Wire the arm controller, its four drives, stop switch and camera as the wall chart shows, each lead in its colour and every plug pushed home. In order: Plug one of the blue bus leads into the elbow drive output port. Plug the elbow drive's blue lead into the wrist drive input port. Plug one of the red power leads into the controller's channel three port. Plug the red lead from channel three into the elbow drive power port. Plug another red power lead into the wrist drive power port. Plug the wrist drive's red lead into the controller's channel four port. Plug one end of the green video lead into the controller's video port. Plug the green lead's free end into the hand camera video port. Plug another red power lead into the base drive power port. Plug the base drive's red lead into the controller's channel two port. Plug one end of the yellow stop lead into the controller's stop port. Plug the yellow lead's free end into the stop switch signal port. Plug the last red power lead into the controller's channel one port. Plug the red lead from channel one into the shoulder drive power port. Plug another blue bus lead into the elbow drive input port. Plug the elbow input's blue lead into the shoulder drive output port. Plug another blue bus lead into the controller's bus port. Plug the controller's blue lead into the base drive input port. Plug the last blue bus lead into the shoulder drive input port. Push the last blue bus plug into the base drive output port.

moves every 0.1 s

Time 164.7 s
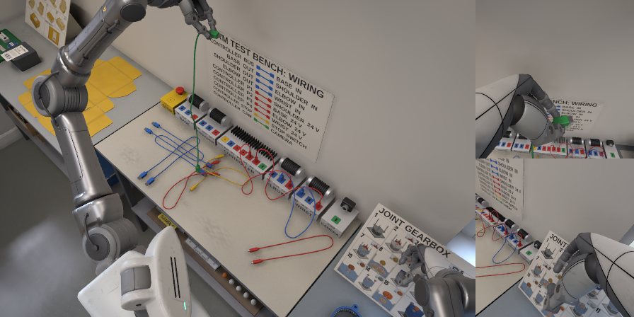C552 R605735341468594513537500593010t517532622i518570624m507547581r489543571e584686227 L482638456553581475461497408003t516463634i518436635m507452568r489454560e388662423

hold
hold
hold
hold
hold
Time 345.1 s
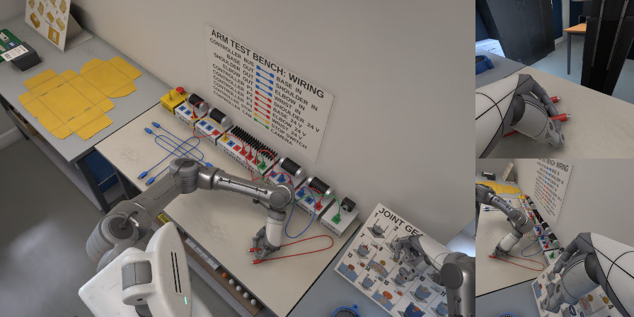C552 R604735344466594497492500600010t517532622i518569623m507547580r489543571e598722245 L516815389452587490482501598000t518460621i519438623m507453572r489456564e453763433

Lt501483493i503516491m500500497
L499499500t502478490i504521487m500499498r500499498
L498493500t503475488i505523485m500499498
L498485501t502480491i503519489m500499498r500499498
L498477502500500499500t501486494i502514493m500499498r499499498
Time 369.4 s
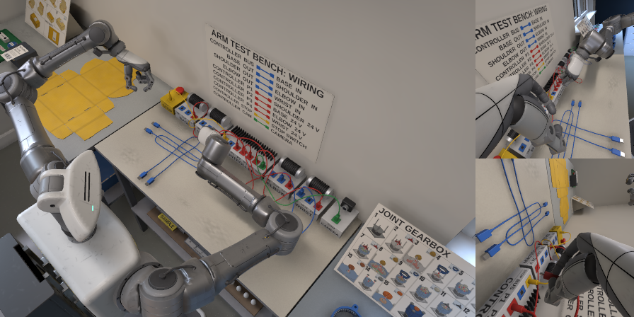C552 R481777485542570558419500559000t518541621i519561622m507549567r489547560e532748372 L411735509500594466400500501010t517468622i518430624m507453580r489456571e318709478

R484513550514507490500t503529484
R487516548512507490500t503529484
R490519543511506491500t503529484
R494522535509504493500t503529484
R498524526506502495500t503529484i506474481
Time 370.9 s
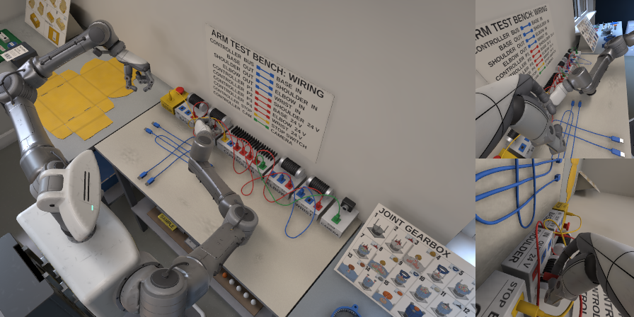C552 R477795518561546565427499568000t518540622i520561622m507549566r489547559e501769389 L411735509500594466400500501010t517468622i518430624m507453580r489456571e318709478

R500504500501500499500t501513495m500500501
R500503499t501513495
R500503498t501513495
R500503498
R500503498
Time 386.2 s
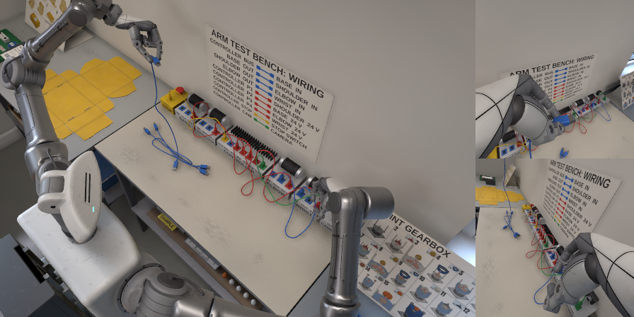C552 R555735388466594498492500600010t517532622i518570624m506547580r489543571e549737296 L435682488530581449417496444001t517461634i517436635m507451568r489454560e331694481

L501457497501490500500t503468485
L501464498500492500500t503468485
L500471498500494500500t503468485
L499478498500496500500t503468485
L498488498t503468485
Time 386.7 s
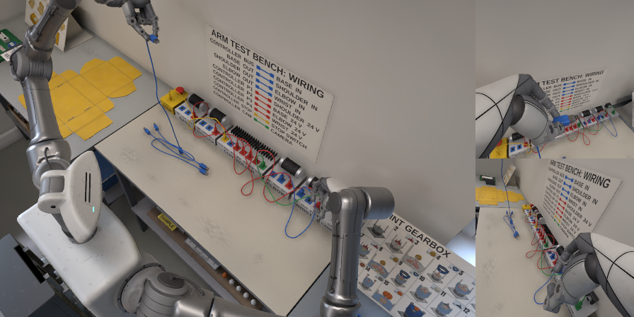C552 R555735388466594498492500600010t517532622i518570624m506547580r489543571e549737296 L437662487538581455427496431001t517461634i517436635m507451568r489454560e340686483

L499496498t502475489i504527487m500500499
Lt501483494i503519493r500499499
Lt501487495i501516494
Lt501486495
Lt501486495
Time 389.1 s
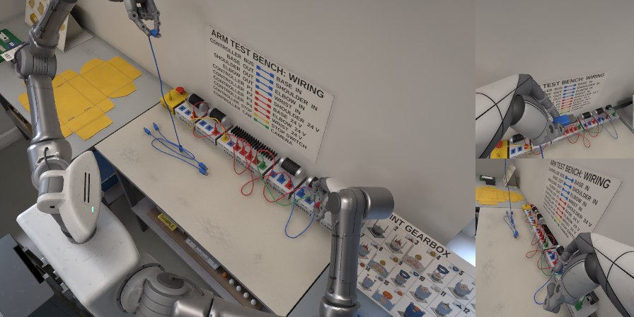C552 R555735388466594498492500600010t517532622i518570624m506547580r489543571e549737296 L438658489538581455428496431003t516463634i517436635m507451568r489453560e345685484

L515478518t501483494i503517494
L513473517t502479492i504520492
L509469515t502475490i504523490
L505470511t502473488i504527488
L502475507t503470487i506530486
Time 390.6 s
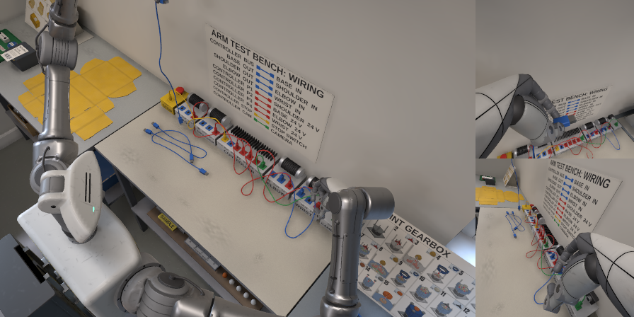C552 R555735388466594498492500600010t517532622i518570624m506547580r489543571e549737296 L446640500538581455428496431000t517461633i517438634m507451567r489453559e366673482

Lt500486496
Lt501486495
Lt501486495
Lt501486495
Lt501486495
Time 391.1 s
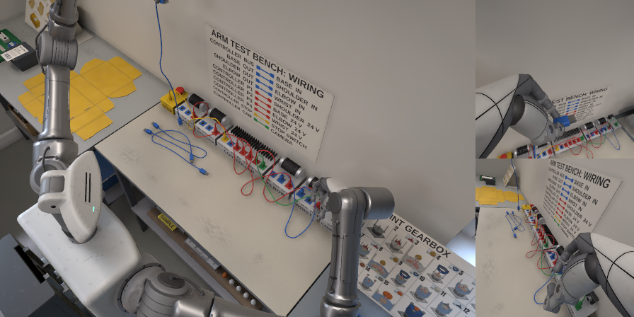C552 R555735388466594498492500600010t517532622i518570624m506547580r489543571e549737296 L446640500538581455428496431001t517461634i517438634m507451568r489453560e366673482

Lt501486495
Lt501486495
Lt501485495
Lt501485495
Lt500485495
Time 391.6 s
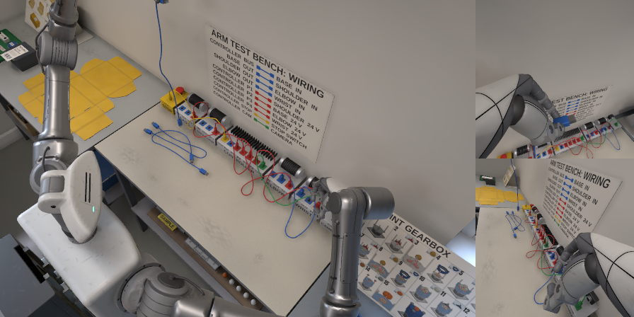C552 R555735388466594498492500600010t517532622i518570624m506547580r489543571e549737296 L446640500538581455428496431001t517462634i517437634m507451568r489453560e366673482

Lt500485495
Lt500485495
Lt500485495
Lt500485495
Lt500485495
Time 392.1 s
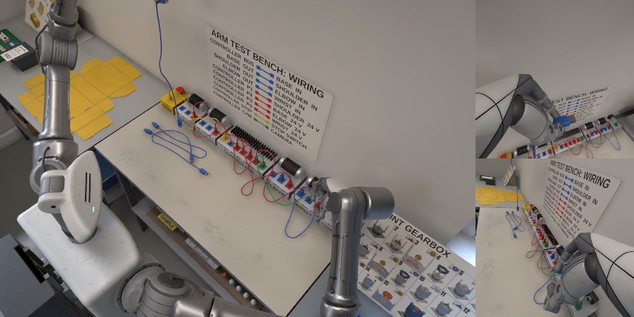C552 R555735388466594498492500600010t517532622i518570624m506547580r489543571e549737296 L446640500538581455428496431001t517462634i517437634m507451568r489453560e366673482

Lt500485495
Lt500485495
Lt500485495i502513495
Lt500485495
Lt500485495
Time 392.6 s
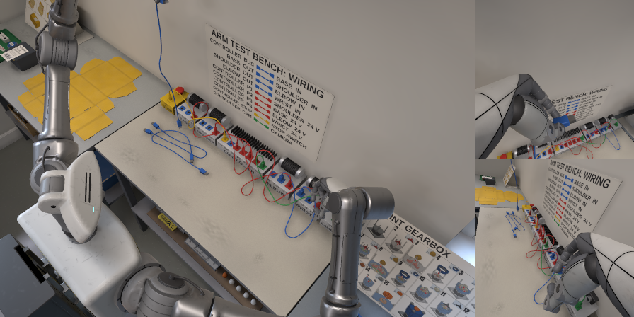C552 R555735388466594498492500600010t517532622i518570624m506547580r489543571e549737296 L446640500538581455428496431002t517462634i517437634m507451568r489453560e366673482

Lt500485495
Lt500485495
Lt500485495
Lt500485495
Lt500485495
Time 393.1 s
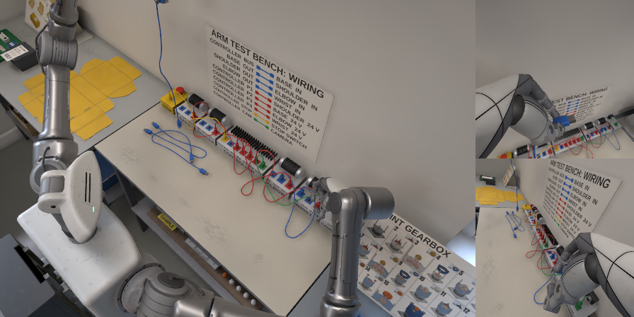C552 R555735388466594498492500600010t517532622i518570624m506547580r489543571e549737296 L446640500538581455428496431002t517462634i517437634m507451568r489453560e366673482

Lt500485495
Lt500485495
Lt500485495
Lt500485495
Lt500485495
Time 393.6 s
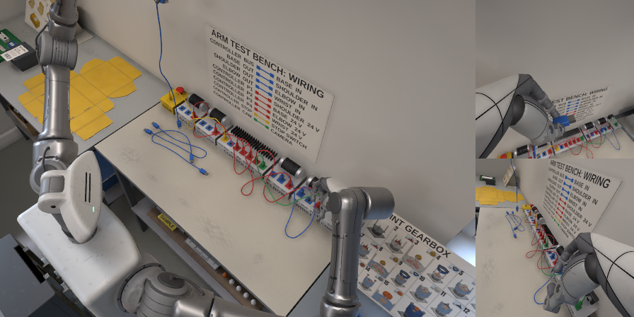C552 R555735388466594498492500600010t517532622i518570624m506547580r489543571e549737296 L446640500538581455428496431002t516462634i517436635m507451568r489453560e366673482

Lt500485495
Lt501485495
Lt501484495
Lt501484495
Lt501484494
Lt501484494
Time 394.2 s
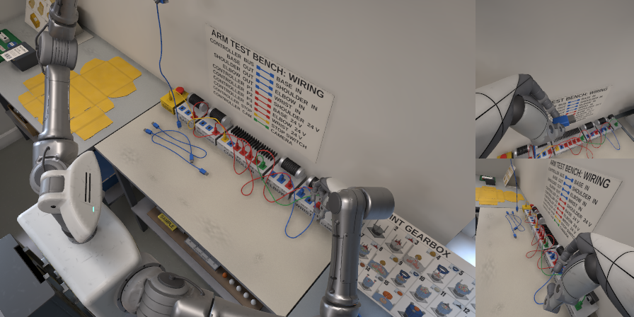C552 R555735388466594498492500600010t517532622i518570624m506547580r489543571e549737296 L446640500538581455428496431003t516463634i517436635m507451568r489453560e366673482

Lt501484494
Lt501484495
Lt501484495
Lt501484495
Lt501484494
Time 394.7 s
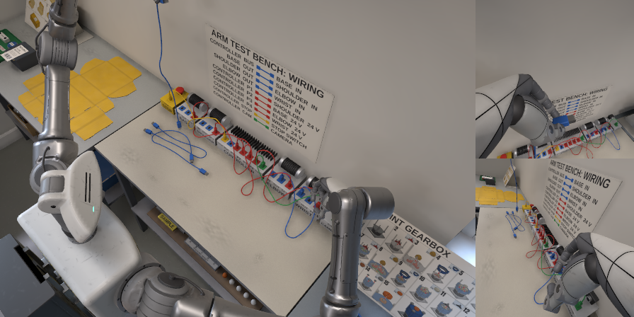C552 R555735388466594498492500600010t517532622i518570624m506547580r489543571e549737296 L446640500538581455428496431003t516463634i517436635m507451568r489453560e366673482

Lt501484494
Lt501484494
Lt500484495
Lt500484495 B500495500
Lt500484495 B500485500
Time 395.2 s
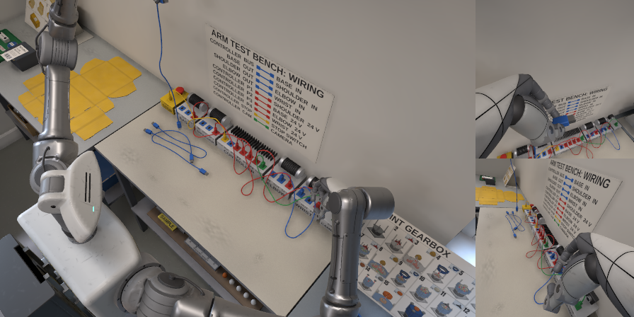C552 R555735387466594498492500600010t517532622i518570624m506547580r489543571e550737296 L446640500538581455428496431003t516463634i517436635m507451568r489453560e366673482

Lt500484494 B500473500
L504498493t500484494 B500462500
Lt500484494 B500452500
Lt500484495 B500444500
Lt500484495 B500440499
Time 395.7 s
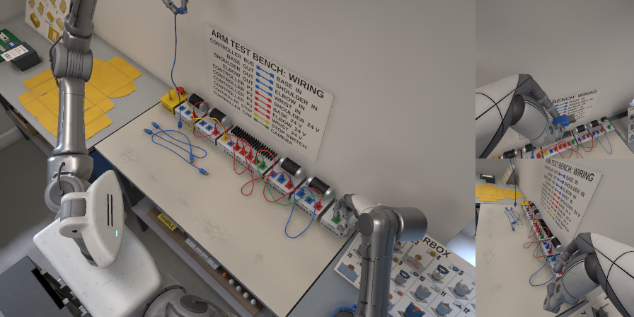C552 R572735372466594498492500600010t517532622i518570624m506547580r489543571e566737280 L463640484538581455428496431003t516463634i517436635m507451568r489453560e382673466

Lt500484495 B500438499
Lt500484495 B500438500
Lt500484494 B500441500
Lt500484494 B500446499
Lt500484494 B500454500
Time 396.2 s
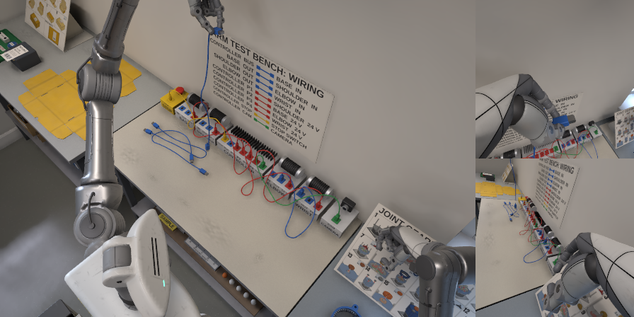C552 R596735349466594498493499600010t517532622i518570624m506547580r489543571e590737258 L487640461538581455428496431003t516463634i517436635m507451568r489453560e406673444

Lt500484495 B500464500
Lt500484495 B500474500
Lt500484495 B500487500
Lt500484495
Lt500484494
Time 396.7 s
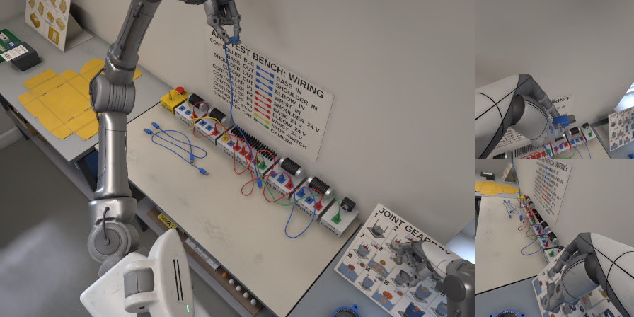C552 R605735341466594498493500600010t517532622i518570624m506547580r489543571e599737250 L496640453538581455428496431003t516463634i517436635m507451568r489453560e415673436

Lt500484494
Lt500484494
Lt500484495
Lt500484495
Lt500484495
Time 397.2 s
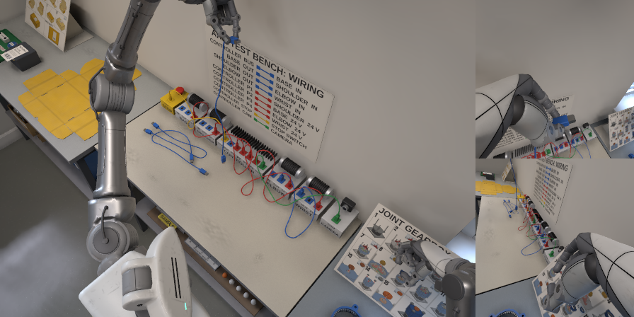C552 R604735341466594498493500600010t517532622i518570624m506547580r489543571e598737250 L496640453538581455428496431003t516463634i517436635m507451568r489453560e415673436

Lt500484495
Lt500484494
Lt500484494
Lt500484494
L497499492501500501500t500484495
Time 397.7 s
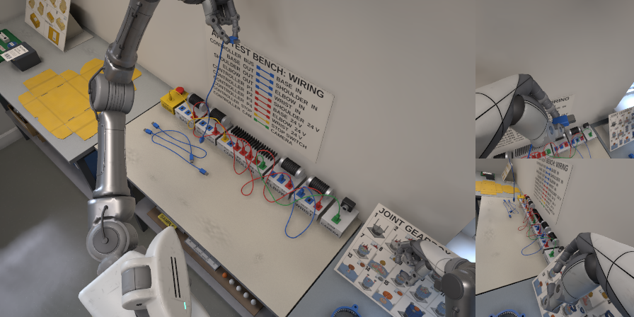C552 R604735341466594498493500600010t517532622i518570624m506547580r489543571e598737250 L495640454538581455428496431003t516463634i517436635m507451568r489453560e415673436

L493500482502500502500t500484495
L490501473503500502500t500484495
L488502466504500503500t501481494i503517494
L486507460505500505500t501477492i504520492
L485514455505500506500t502474490i505524490
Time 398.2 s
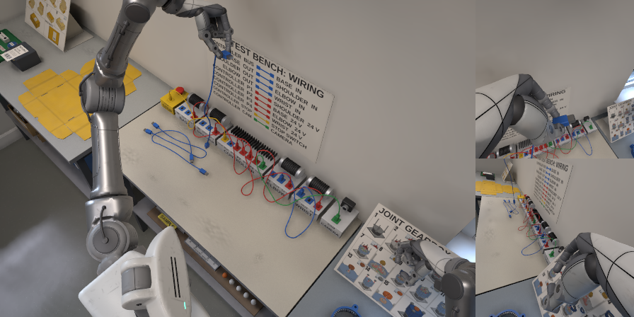C552 R604735341466594498493500600010t517532622i518570624m506547580r489543571e598737250 L490642439534586461428497430003t516462634i518436635m507451568r489453560e408674436

L486524457506500507500t502471488i504527488
L488534463507501507500t503468485i506530485
L491542473507501508500t503466484i506532484
L494549484508500509500t503466484e482511500
L497551494508500509500t503467484
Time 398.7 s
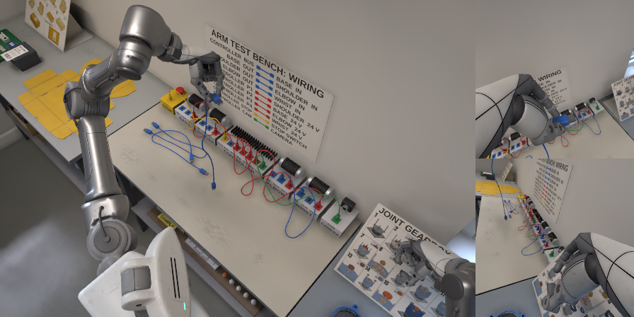C552 R604735341466594498493500600010t517532622i518570624m506547580r489543571e598737250 L485663422522594475429497429002t517462634i518436635m507451568r489453560e396679435

L498551502508501509500t503467484
L497550511509501509500t503467484
L495549518509500510500t503467484
L494547522509500510500t502471487i504530486
L493545525510500509500t503468485i505532484
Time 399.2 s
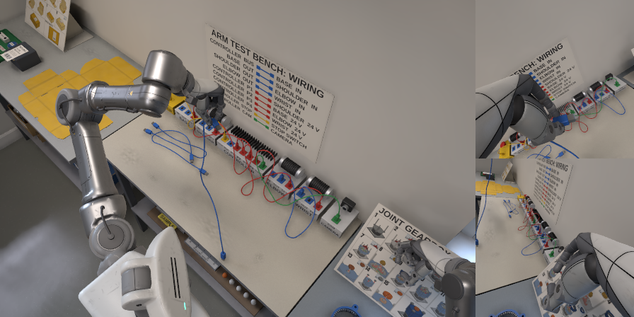C552 R604735341466594498493500600010t517532622i518570624m506547580r489543571e598737250 L483691430504600491429497429001t517461634i518435635m507451568r489453560e389687436

L492543528511499509500t503468484i505533483
L492541530511499510500t503468485
L492540532510500510500t503468484
L492539534510500510500t503468484
L492538534511500510500t503468484
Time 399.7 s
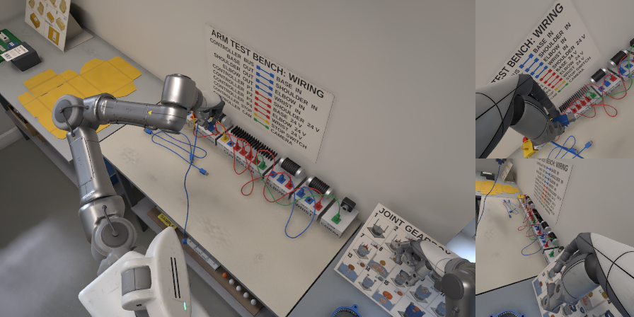C552 R604735341466594498493500600010t517532622i518570624m506547580r489543571e598737250 L478714448486598510430497428001t517461633i517436635m507451568r489453560e384695437

L491537535511500510500t503468485
L491537537511500510500t503468485e499513503
L491536538511499509500t503468485e500516504
L491535538511499509500t503468485e502518505
L491536538511500510500t503468485
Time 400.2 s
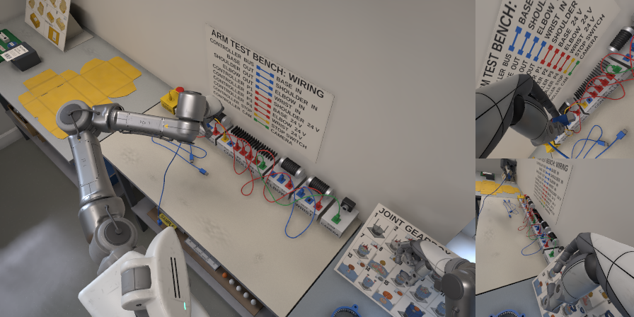C552 R604735341466594498493500600010t517532622i518570624m506547580r489543571e598737250 L473734469468590528431498428002t517461633i517436635m507451568r489453560e384703439

L492536538511500509500t503468485
L492537538510500509500t503468485
L493537538510500509500t503468485
L493537538510500508500t503468485
L495538538509500508500t503468485
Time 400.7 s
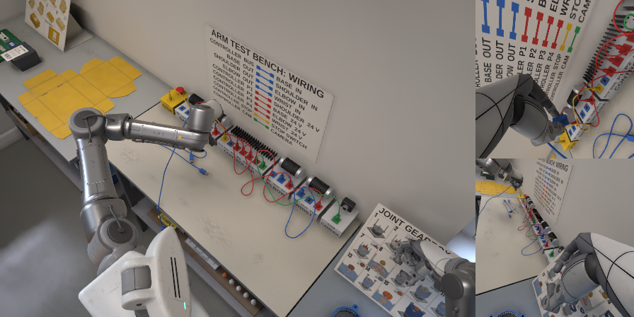C552 R604735341466594498493500600010t517532622i518570624m506547580r489543571e598737250 L469753489454578542431499427002t517461633i517436635m507451568r489453560e386715442

L496538538509500508500t503468485
L497539537509500507500t503468485e515524505
L499540536508501506500t503468485e518524506
L501539533507501506500t503468485e520527505
L503537530507500505500t503468485e521526504
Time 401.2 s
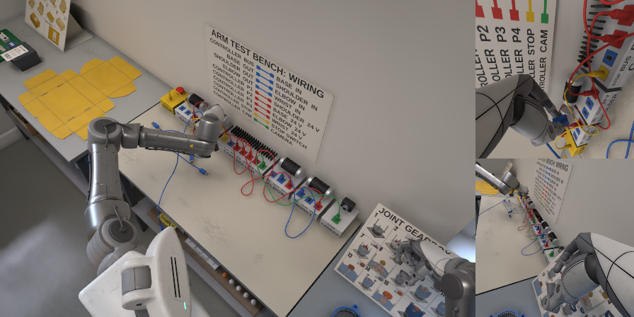C552 R604735341466594498493500600010t517532622i518570624m506547580r489543571e598737250 L467776512442563552432498427002t517461633i517436635m507451568r489453560e394728445

L505532525506500503500t503468485
L506527519504501502500t503468485
L506521514502501501500t504466484i506534483
L505515509t504466484
L504507505t504466484
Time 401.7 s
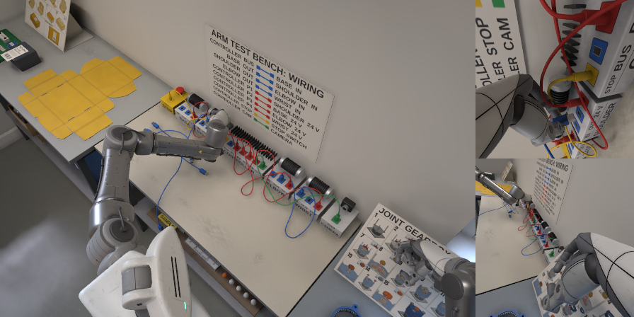C552 R604735341466594498493500600010t517532622i518570624m506547580r489543571e598737250 L470790522440557556432499427002t517461634i518436635m507451568r489453560e403738445

L501501502t503470487i505530486
Lt502477492i503522491m500500499r500500499
Lt501484495i502516495
Lt502483495
Lt502483494i503517494
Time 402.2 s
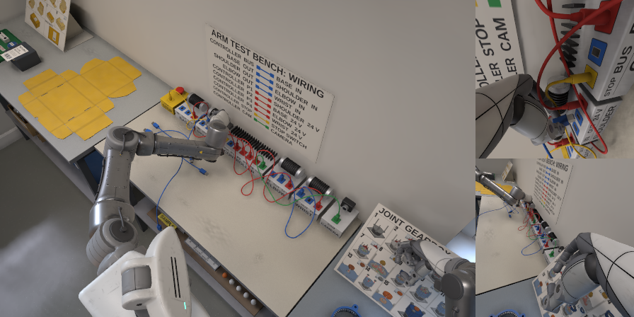C552 R604735341466594498493500600010t517532622i518570624m506547580r489543571e598737250 L471791522440557556432500427002t516462634i517435636m507451567r489453559e403738445

Lt502482494m500500501
Lt502483494r500500501
Lt502482494
Lt502482494
Lt502482494
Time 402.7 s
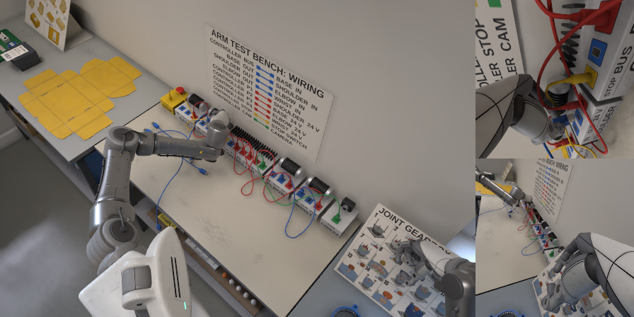C552 R604735341466594498493500600010t517532622i518570624m506547580r489543571e598737250 L471791522440557556432500427002t516462634i517435636m507451567r489453560e403738445

Lt502482494
Lt502482494
Lt502482494
Lt502482494
Lt502482494
Lt502482494
Lt502482494
Lt502482494
Lt502482494
Lt502482494
Lt502482494
Lt502482494
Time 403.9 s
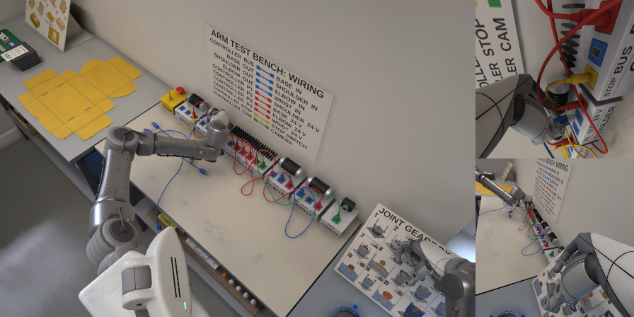C552 R604735341466594498493500600010t517532622i518570624m506547580r489543571e598737250 L471791522440557556432500427002t516462634i517435636m507451567r489453560e403738445

Lt502482494
Lt502482494
Lt502482494
Lt502482494
Lt502482494
Lt502482494
Lt502482494
Lt502482494
Lt502482494
L499498499t502482494
L497494496t502482494
L496488492t502482494
L495484486497498497500t502482494
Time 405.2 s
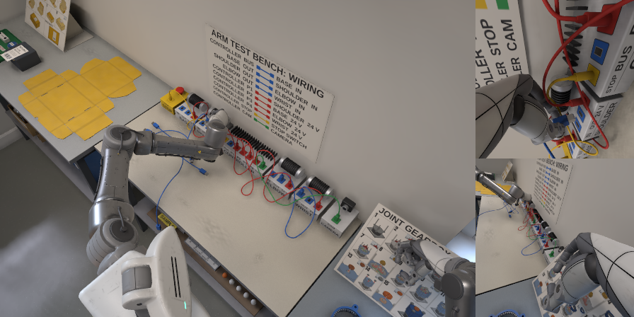C552 R604735341466594498493500600010t517532622i518570624m506547580r489543571e598737250 L470789521440557556431500427002t516462634i517435636m507451567r489453560e402737445

L495481480494495493500t502482494
L497483477492493490500t502480493i503519493
L499487475490493489500t503477491i504523491
L500491475490492488500t503473489i505526489e493490499
L501494477490491487500t504470487i506529487
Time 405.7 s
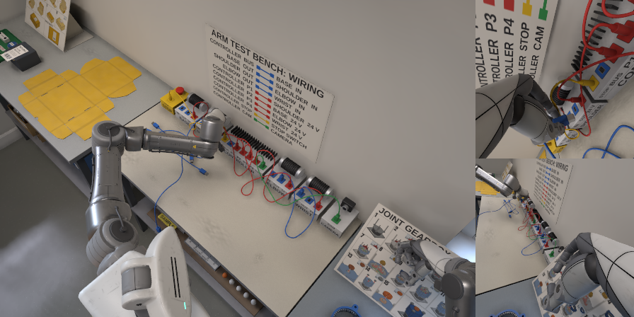C552 R604735341466594498493500600010t517532622i518570624m506547580r489543571e598737250 L469782507449577538442501419002t517462634i517436635m507451567r489453560e395731445

L502496478490492486500t504467485i506532484
L502497479491492486500t504464483i507535482
L502498480491492486500t504464483
L502499481491492486500t505464483
L502500481492492486500t505464483
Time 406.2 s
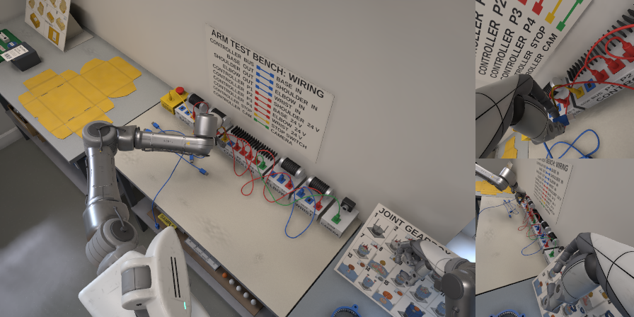C552 R604735341466594498493500600010t517532622i518570624m506547580r489543571e598737250 L471782496465592519453500412001t517461634i517436635m507451567r489453560e390729443

L502500481493492486500t504467485i506533484
L502501481493492485500t503470487i505530487
L503502482494492485500t502478491i503522491m500500499r500500499
L502502482494492485500t502481493i503520493
L502503482494492484500t502482494i503518494
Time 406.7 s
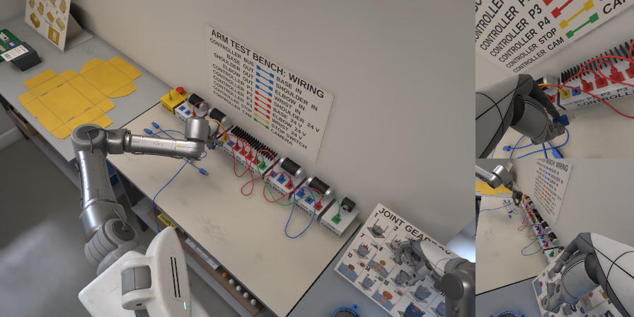C552 R604735341466594498493500600010t517532622i518570624m506547580r489543571e598737250 L474784485491600503468500405002t517462634i517436636m507451567r489453560e382730440

L502505481495492484500t502482494m500500501
L501506481496492485500t502482494i503518493r500500501e486503493
L501507482496493485500t502481493e485504492
L502509481497493484500t502481494e484507491
L502511481497492484500t502479493i503519493
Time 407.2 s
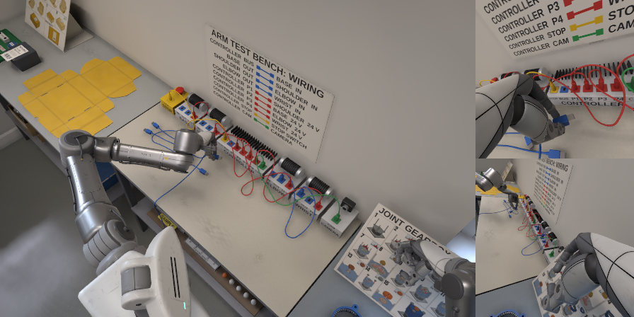C552 R604735341466594498493500600010t517532622i518570624m506547580r489543571e598737250 L477788474524597496483500401002t516462635i517436636m507451568r489453560e373732435

L502513481497492484500t502481494i503518494
L502516481498493483500t502481494
L501519482499492483500t502480493i503520493
L501523483499492484500t502477491i504524490
L501528485500493485500t503473489i505527488
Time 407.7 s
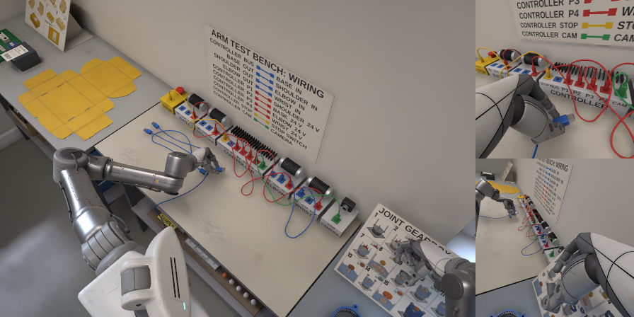C552 R604735341466594498493500600010t517532622i518570624m506547580r489543571e598737250 L479798465553585499498500400002t517462635i517435636m507451568r489453560e365744428

L500529489500495490500t504470487i506530486
L500526492500498495500t504466484i507533484e500528489
L501521496t504468485i506531485e502518494
L500515498t503476490i505524490m500500499r500500499e503514496
L499507499t502483494i503518494e502508498
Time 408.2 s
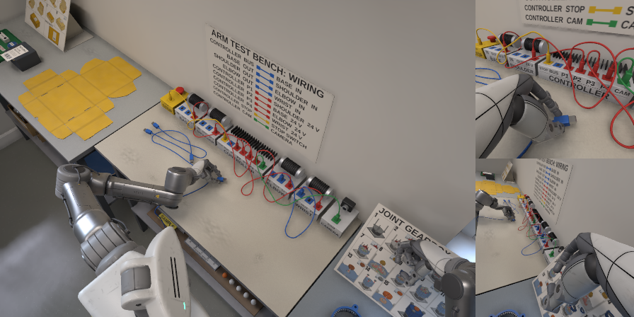C552 R604735341466594498493500600010t517532622i518570624m506547580r489543571e598737250 L480809462558581501501500400001t517461634i522435636m507451567r489453560e364758423

Lt502483494i498519493e501502500
Lt502483494i493519492
Lt503483494i500519492m500500501
hold
hold
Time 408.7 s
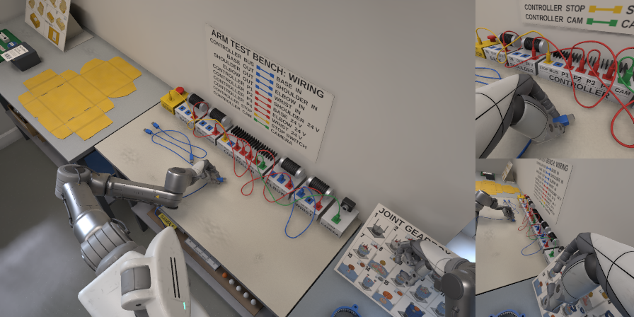C552 R604735341466594498493500600010t517532622i518570624m506547580r489543571e598737250 L480810462558581501501500400002t517461634i517435636m507451567r489453559e364758423

L500499500
L501498500500499499500
hold
hold
hold
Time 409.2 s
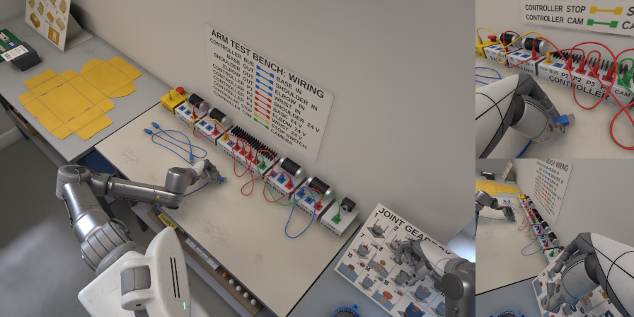C552 R604735341466594498493500600010t517532622i518570624m506547580r489543571e598737250 L480809462559581501502500400002t517461634i517435636m507451567r489453559e364759422

Lt503484495i503516495r500500501
Lt501493498i501508498
Lt500500499i499500500r500500499
Lt500501500i500500499r500500499
Li500499500
